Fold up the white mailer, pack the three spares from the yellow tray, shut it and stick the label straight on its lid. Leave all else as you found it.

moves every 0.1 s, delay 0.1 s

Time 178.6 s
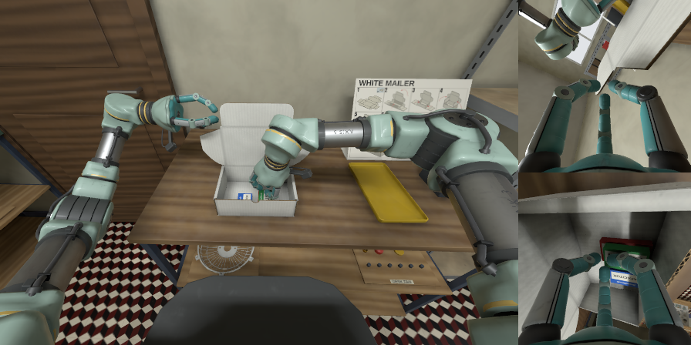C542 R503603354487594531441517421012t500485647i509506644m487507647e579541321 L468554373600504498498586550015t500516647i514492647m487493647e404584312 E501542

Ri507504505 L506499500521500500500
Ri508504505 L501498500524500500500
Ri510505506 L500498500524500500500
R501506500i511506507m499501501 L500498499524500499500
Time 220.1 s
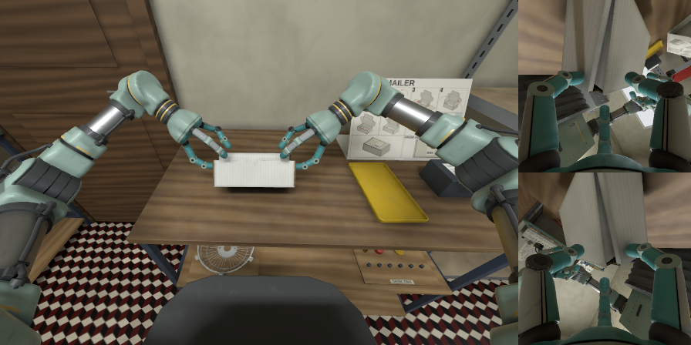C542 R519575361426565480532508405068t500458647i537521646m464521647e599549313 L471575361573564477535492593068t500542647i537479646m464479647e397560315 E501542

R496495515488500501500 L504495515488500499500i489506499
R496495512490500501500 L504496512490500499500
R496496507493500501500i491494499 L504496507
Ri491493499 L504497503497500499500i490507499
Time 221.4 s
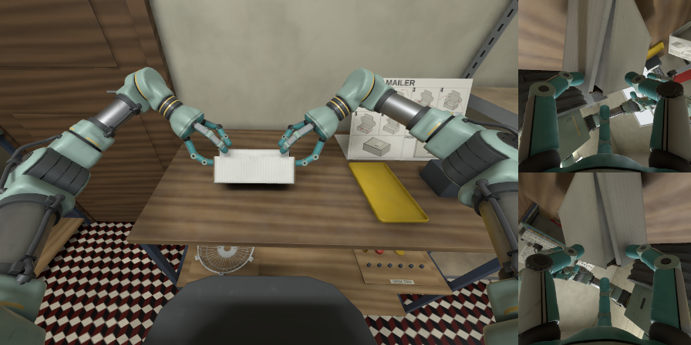C542 R519576360427566482532509406068t500458647i536521647m464521647e602549311 L471576360573565479536490593068t500542647i537479647m464479647e394561313 E501542

R496510464524500502500 L503511464524500498500i489507498
R496513465524500502500i489493498 L503513465524500497500e471531470
R496515466524500502500 L503515465524500497500i488507498
R496517467525499502500 L503517467524501498500
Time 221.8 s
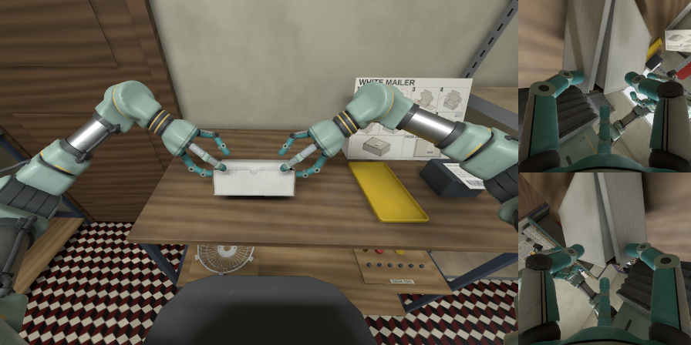C542 R518579351427568498532531411068t500458647i538521647m464521647e611551304 L470579352573568495536469588068t500542647i537480647m464479647e386567305 E501542

R496519468524499502500i488494498 L504519468524501498500
R496520470524499501500 L504521471524501498500i487506497
R496520473522499501500 L504521474522501498500
R496518478519499502500 L503519478519501498500
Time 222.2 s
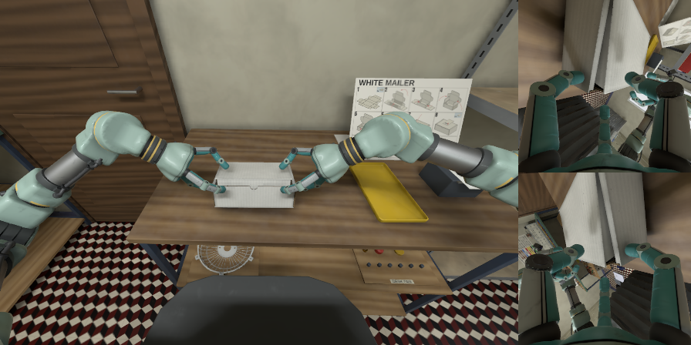C542 R518586342427567517532554423068t500458647i537521647m464521647e620555295 L470586342573567513535446576068t500542647i537479647m464479647e377575295 E501542

R495515482515499502500 L504515483515501498500
R495510487511499502500i488493498 L504511487511501498500
R496506491507499502500 L503507491507501498500
R499503495504499502500 L500503494504501498500
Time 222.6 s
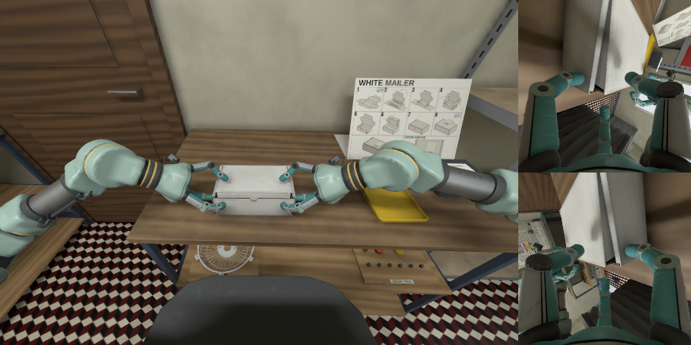C542 R518591337427563529533568434068t500458647i537521647m464521647e624559290 L470592337574563526535432564068t500542647i536478646m464479647e372580286 E501542

R503501497 L497501497
R508499498 L493499498
R510498498 L490498499
R509498499i494497499 L492498500i494504499
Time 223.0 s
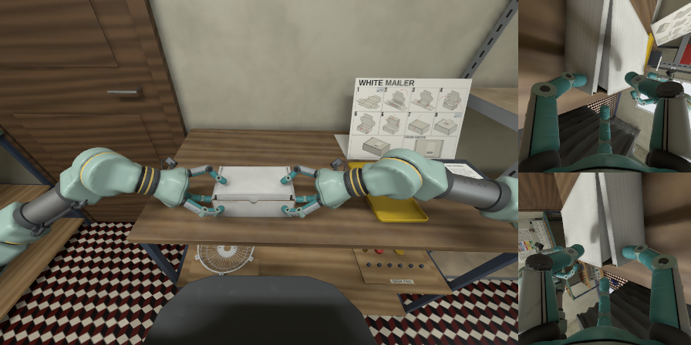C542 R520592336427561530532571437063t500458647i530517646m464521647e626560287 L468593336575561527535430562063t500542647i529482645m464479647e370580282 E501542

Ri499500500 L495498500i501500501
Ri508504501 Li508496502
Ri509505502 L499499499i510495502
Ri508505501 Li508496501
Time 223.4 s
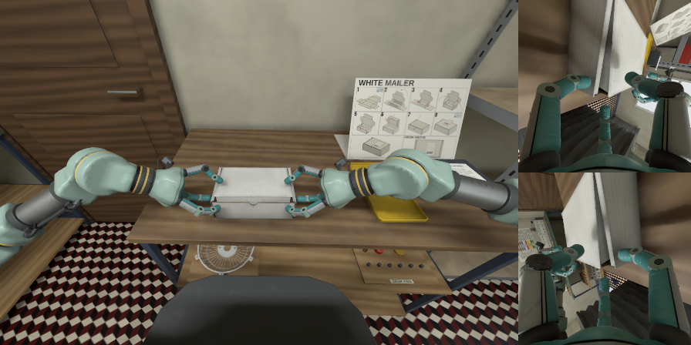C542 R521592336426560530532571437063t500458647i530517646m464521647e627560286 L467592337575560527535429562063t500542647i530483646m464479647e369580282 E501542

hold
R499502497499500499500 L501502497499499501500
R497507495497501497500 L502507494497498503500
R496510494495501495500 L503510493495498505500
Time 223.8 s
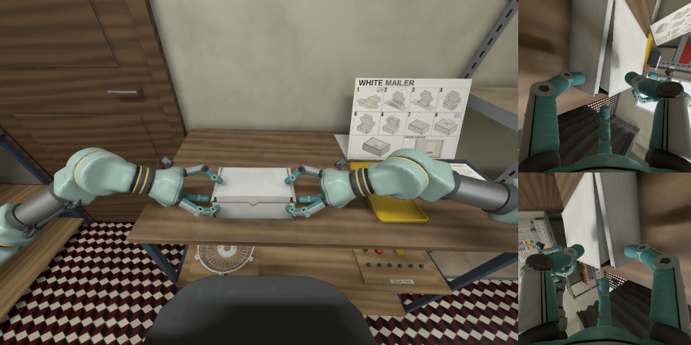C542 R521593336427561530532570436067t500458647i536521647m464521647e627560286 L467593336575561527535430562067t500542647i536480647m464479647e369580282 E501542

R497509494493502495500 L502509494493498506500
R499507496493502495500 L501508496493498505500
R500507498 L500507497
R500507499 L500507498
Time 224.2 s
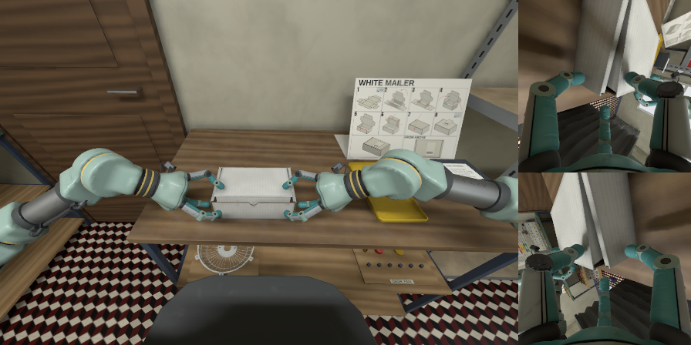C542 R521596334431567527535563431068t500458647i536521647m464521647e625560289 L467596335570567524537437568068t500542647i536480647m464479647e370580284 E501542

R500507499 L500507499
R500507499 L500507499
R500506499 L500507499
R500505499 L500505499
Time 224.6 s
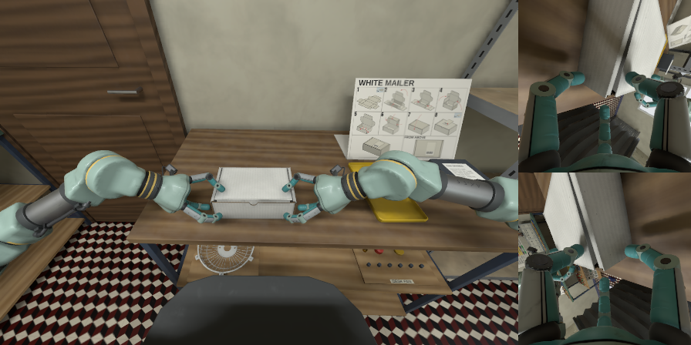C542 R521599334431568526535562430068t500458647i536521647m464521647e625561289 L467599334570568524537438569068t500542647i536480647m464479647e370581283 E501542

Rt500501500 Lt500499500
hold
hold
hold
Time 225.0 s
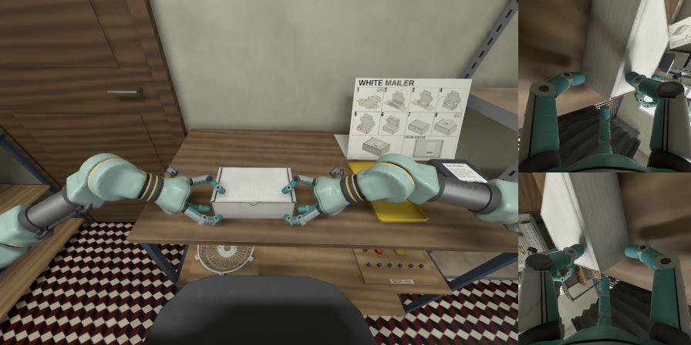C542 R521600334431568526535562430068t500458647i536521647m464521647e625562289 L467600334570568524537438569068t500542647i536480647m464479647e370581283 E501542

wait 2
L501499500
hold
Lt500499500
Lt500499500
hold
Rt500501500
hold
R501495499i493496500m508496500 L499496499i495502500m505503500
R503489499499499501500t500499500i490494500m511494500 L497489499
R507477498t500499500i490494500m511494500 L492477500t500501500
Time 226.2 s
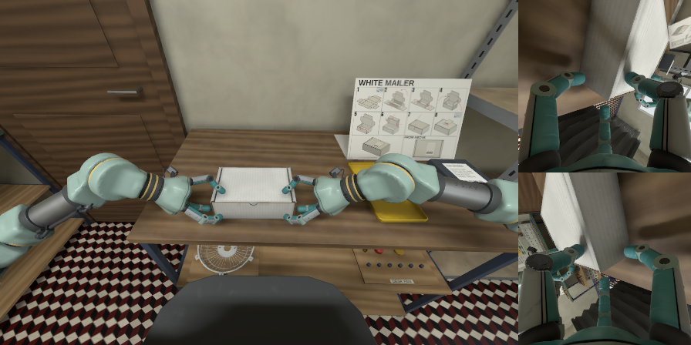C542 R521599334431568526535562430059t500458647i531518647m470518647e625561289 L467599335570568524537438569063t500541647i533481647m467481647e370581283 E501542

R513462498t500502500i499499500m501499500e506479493 L487461499t500501500i496503500m505503500
R526461497501502498500t500513498i491494497m509494496e515475482 L486459502496497500500i496503500m505503500
R545472497502506495500t500503500i497498500m503498500 L489468507490493501500i496503500m505503500
R560488495502510493500t500508500i497498500 L493482512484488501500i495502500m505503500
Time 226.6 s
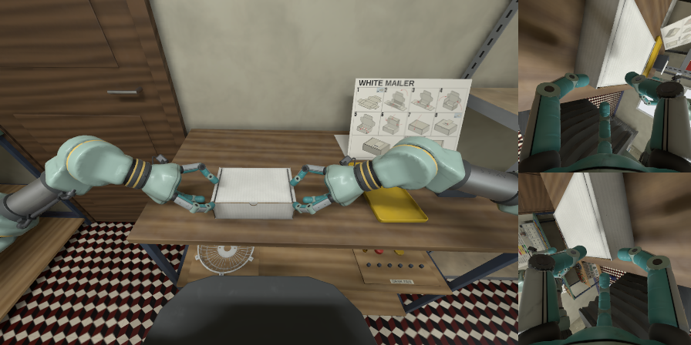C542 R529588334433569527535562430042t500465646i523513645m478512645e630554283 L463588336569569523535440572055t500542647i529484647m473484647e369574285 E501542

R569496494502512493500t500504500i498499500m502499500 L496489516481486502500i495502500m505503500
R572499493503513493500t500517495i482490491m518490491 L497492517480485502500i495502500m505503500
R572499492504513492500t500502500i499500500m500501500 L497492518480484502500i496503500m505503500
R571499491504513492500t500501501i504502502m495503502 L496493517481484503500i496503500m505503500
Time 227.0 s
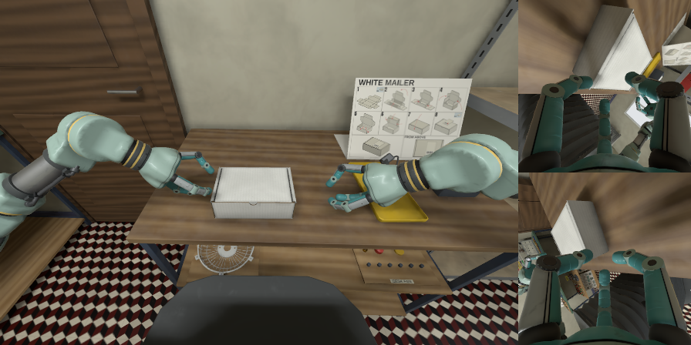C542 R549588332442572537530562427022t500475644i515508642m486508642e636552269 L461585340565574519525457587048t500542647i524486647m478487647e372571290 E501542

R571499491504513493500t500501500i500500501m499500501 L496493517481483503500i496503500m505503500
R572499491504513493500t500514495i483490492m517490492 L496493517481483504500i495503500m505503500
R572499491505513494500t500500501i499500500m501500500 L496493518482483504500i495503500m505503500
R572499491505513494500t500496503i509505504m492505504 L496493518482482504500i495503500m505503500
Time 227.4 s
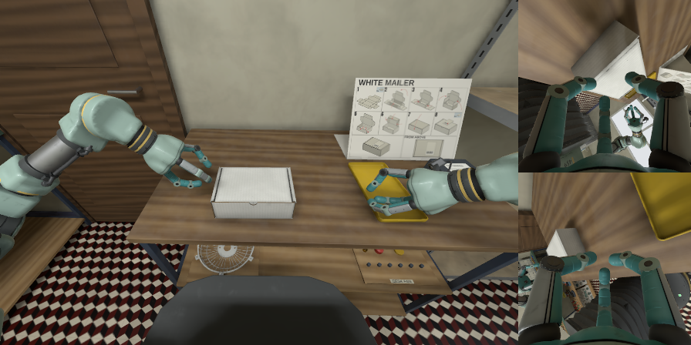C542 R576588330455574550523563426011t500481643i509505641m491506641e643551243 L460583347558581513506481598038t500542647i518490647m484491647e377566299 E501542

R572500492506513494500 L496493518483482504500i495503500m505503500
R572500493506514494500 L496493517483482504500i495503500m505503500
R571500493507514495500e497499456 L496493517483482505500i495503500m504503500e512490512
R571500493507514495500e496501460 L496493517483481505500i495503499e518484518
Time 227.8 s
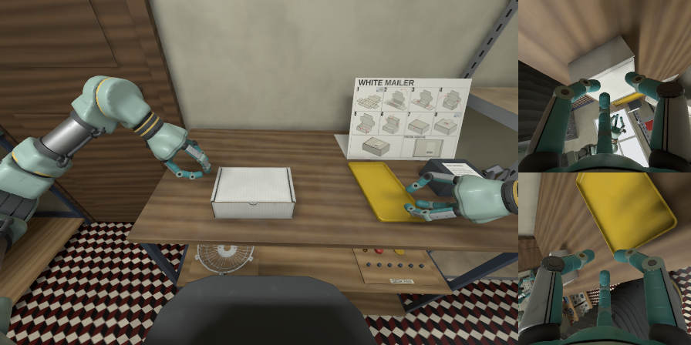C542 R601588328468573561516567428035t500474647i522513647m479513647e642549226 L458582353552585507486500599030t500542647i512493647m489494647e382562304 E501542

R571500493508513496500m499500500e495502464 L496493517484481506500t500495499i495503497m506503496
R572501493508513496500e495503469 L496494518484481506500t500484496i484509489m518510488
R572501493509513496500 L496493518485481506500t500496500i499500501m500499500
R571501494509513496500 L497494514488484505500t500498502
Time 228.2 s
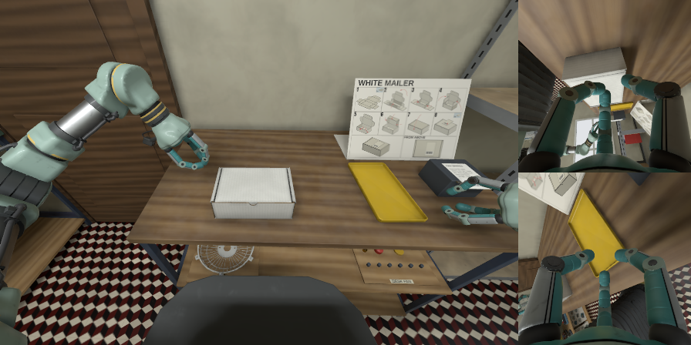C541 R625589326481568571508573432036t500474647i522513647m478513647e640550214 L457580359545589501464517592014t500532644i507498644m495500644e388556310 E501542

R571503495510513497500 L497496508493490504500t500499502
R567507503511514497500 L498497503497495502500
R560514515513516497500 Lt500495500
R544515520512514497500 Lt500495500
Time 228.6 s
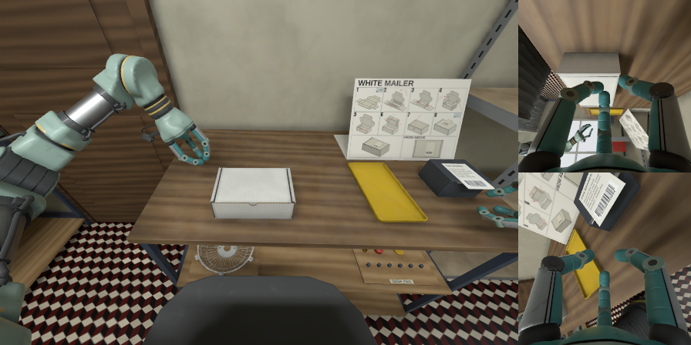C541 R648591328495559581501581441036t500474647i522513647m478513647e639552211 L456580362542591500455521587018t500531647i509495647m492495646e390554312 E501542

R525511515 Lt500495500
Lt500495500
Lt500495500
R500498499 Lt500495500
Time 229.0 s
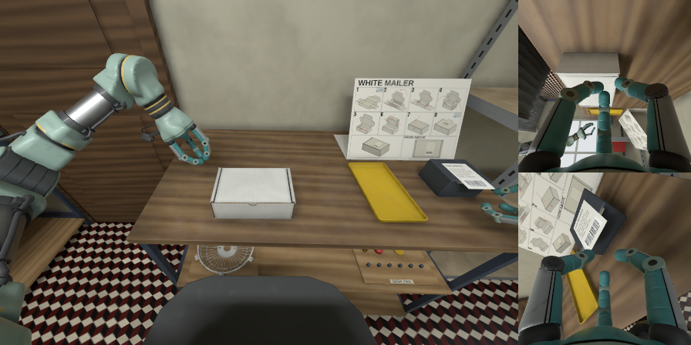C542 R655594331502554584498584447036t500474647i522513647m478513647e640552213 L456580362542591500455521587014t500524647i509495647m492495646e390554312 E501542

Lt500495500
Lt500495500
Lt500495500
Lt500495500
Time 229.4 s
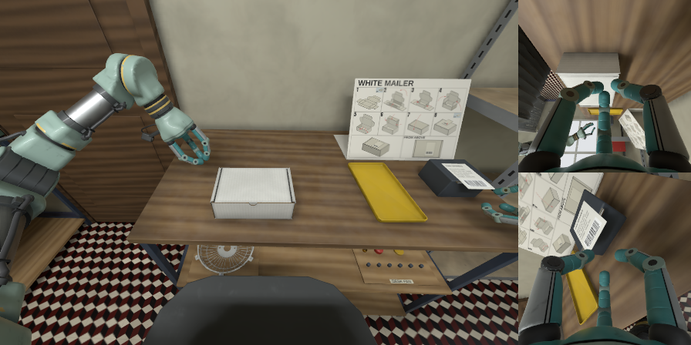C542 R655594332502553584498584447036t500474647i522513647m478513647e640552213 L456580362542591500455521587009t500518647i509495647m492495646e390554312 E501542

Lt500495500
R498497500 L498499498t500495500
Re500504502 Lt500497499i497502498m502502499
Lt500488493i484510489m516509490
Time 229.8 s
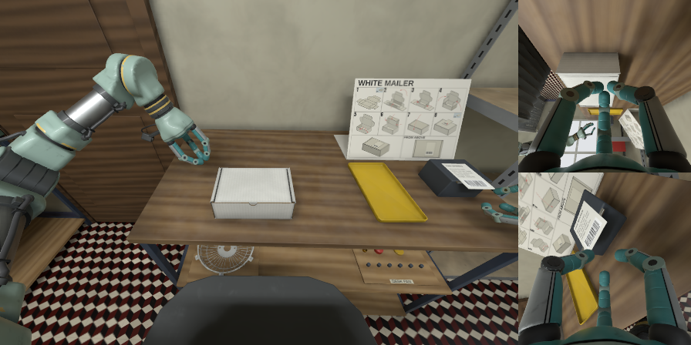C541 R655594332503554584498584447036t500474647i522513647m478513647e640552213 L456580362542591500455521587006t500512647i509495647m492495646e390554312 E501542

Lt500498500i501500500m499500500
Lt500495498i493503496m506503496
L499499499t500500501i498500499m501500499
R500499502 Lm502501499
R505501516501500500500
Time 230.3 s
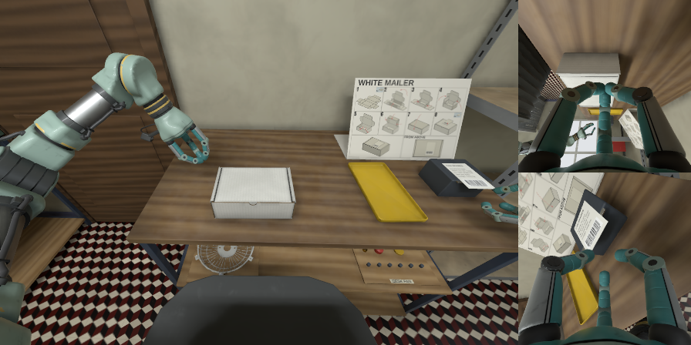C542 R655594332502554584498584447036t500474647i522513647m478513647e640553213 L456579361542591500455521587000t500509646i506497645m493497645e390554312 E501542

R509504531501499499500 Lt500500501i502498502m498498502
R509505539
R505504537 Li502499501
R502501525
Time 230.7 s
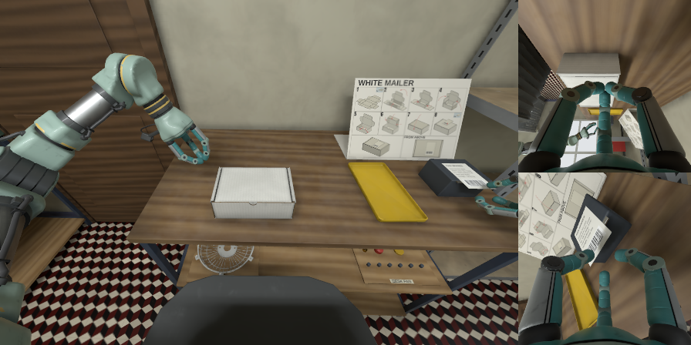C542 R657596341502553585499585447036t500474647i522513647m478513647e642553224 L456579362542591500455521587003t500510647i508495647m492495647e390554312 E501542

hold
hold
R499497500
hold
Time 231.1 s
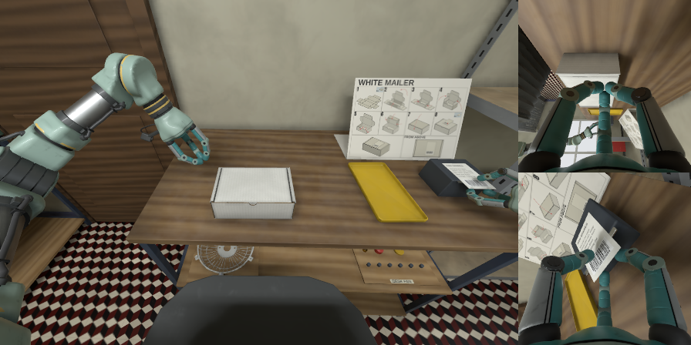C542 R658596346502553585499585447036t500474647i522513647m478513647e642553228 L456579361542591500455521587004t500510647i509495647m491495647e390554311 E501542

hold
R499497499t500505500i495497500m505497500
R499496499
Rt500505500i495497500m505497500
